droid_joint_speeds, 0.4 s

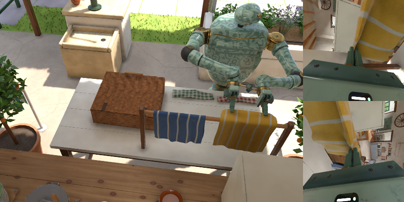R joints 110 19 -98 86 -162 79 150, 683 -62 363, 90 1 -44, 44 -1 90, 2. L joints 82 25 -68 96 32 -85 2, 687 109 362, 98 0 -21, -21 0 -98, 2. Torso joints 361. Base. Camera 1700 -346 1474, -68 -10 -73, -14 99 0

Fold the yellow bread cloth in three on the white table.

[0.15, 0.06, 0.06, 0.14, 0.14, 0.16, -0.10, 0.97, 0.09, 0.00, 0.14, 0.15, 0.38, -0.32, -0.03, 0.97, 0.000, 0.000, 0.000, 0.000]
